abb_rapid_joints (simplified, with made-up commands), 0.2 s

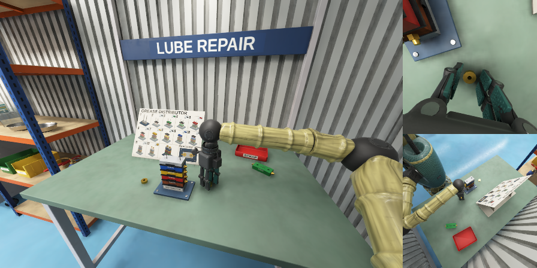R joints 106 38 91 117 -73 -94 -142, 603 -49 28, 0 0 -100, 67 -74 0, 40. Torso joints 408. Base. Camera 143 -3 435, 93 -2 -38, -3 -100 0
MoveAbsJ [106.3,38.1,90.8,117.3,-73.4,-93.8,-142.0], v10, fine, tool0;
g_MoveTo 39.9;
Set_torso [408.4];
Set_base [0.0,0.0,0.0];

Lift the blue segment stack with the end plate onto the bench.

MoveAbsJ [109.8,37.6,90.9,115.6,-70.0,-94.8,-132.2], v200, fine, tool0;
g_MoveTo 64.9;
